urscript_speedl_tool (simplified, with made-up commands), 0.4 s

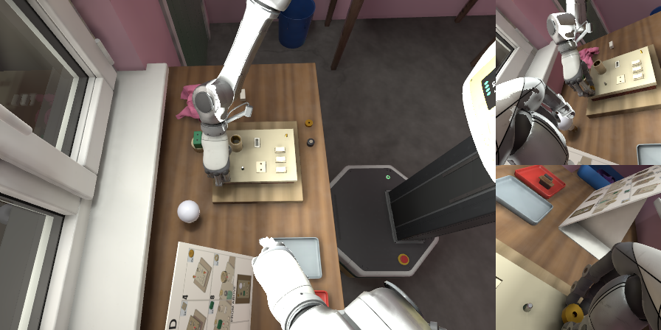R -88 787 296, 0 100 0, -4 0 -100, 17, tips 16 34 134, 26 67 136, 7 66 135, -11 43 68. L 45 583 21, 0 100 0, 50 0 -86, 74, tips 9 10 133, 16 -112 134, 6 -47 80, -11 -43 71. Base. Camera 871, -3 93 37, 100 3 0

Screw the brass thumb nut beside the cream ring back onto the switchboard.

right: speedl(in_tool([0.001, 0.001, 0.001, 0.01, -0.01, 1.42]), a=5)
right: rq_move(250)
right: set_thumb([-0.001, -0.003, 0.001])
right: set_index([0.002, 0.003, 0.003])
right: set_middle([-0.001, 0.003, 0.002])
right: set_ring([0.000, 0.001, -0.011])
left: speedl(in_tool([0.000, 0.000, 0.000, 0.00, 0.00, 0.00]), a=5)
left: rq_move(73)
left: set_thumb([0.000, 0.000, 0.000])
left: set_index([0.000, 0.000, 0.000])
left: set_middle([0.000, 0.000, 0.000])
left: set_ring([0.000, 0.000, 0.000])
set_base([0.000, 0.000, 0.000])
